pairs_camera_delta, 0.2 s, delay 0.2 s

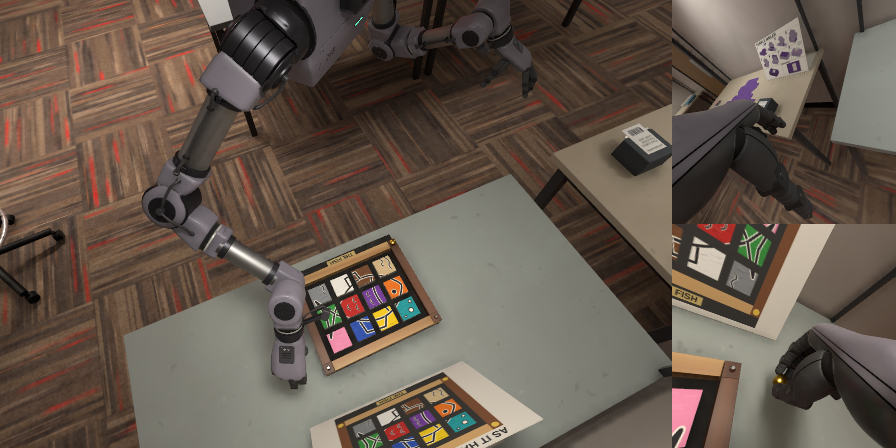R -84 352 902, 4 49 87, -3 87 -49, 12, tips 14 34 124, 22 61 125, 5 60 125, -12 41 59, -28 39 53. L 485 -391 1062, 4 49 87, -94 -27 20, 96, tips 15 12 123, 26 -105 124, 5 -106 125, -16 -106 122, -40 -102 103. Base. Camera 1031, -5 -49 -87

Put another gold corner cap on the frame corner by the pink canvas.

R: position x=+63 y=-3 z=+9 rotation rx=-0.7 ry=-5.7 rz=-10.4 grip=-12 thumb thumb_x=+0 thumb_y=+5 thumb_z=-1 index index_x=+0 index_y=-3 index_z=-1 middle middle_x=+0 middle_y=-2 middle_z=-1 ring ring_x=+0 ring_y=+0 ring_z=+0 little little_x=+0 little_y=+0 little_z=+0 | L: position x=+0 y=+0 z=+0 rotation rx=-0.1 ry=-0.1 rz=+0.1 thumb thumb_x=+0 thumb_y=+0 thumb_z=+0 index index_x=+0 index_y=+0 index_z=+0 middle middle_x=+0 middle_y=+0 middle_z=+0 | base forward=+0 left=+0 turn_left=+0.0
